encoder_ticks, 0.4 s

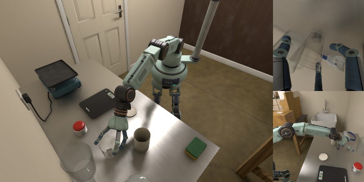R joints 29 56 42 23 31 -115, 752 -374 62, 68 -20 -71, 29 96 1, 100, tips 0 -88 145, 37 22 147, -38 22 147. Torso joints 236. Camera 1100 -250 733, -74 -3 -68, -3 100 -1
2373,2690,2526,2315,2397,738,100,0,-88,145,37,22,147,-38,22,147,236

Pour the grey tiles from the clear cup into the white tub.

2373,2690,2527,2316,2395,737,88,0,-77,149,34,20,148,-34,20,147,236
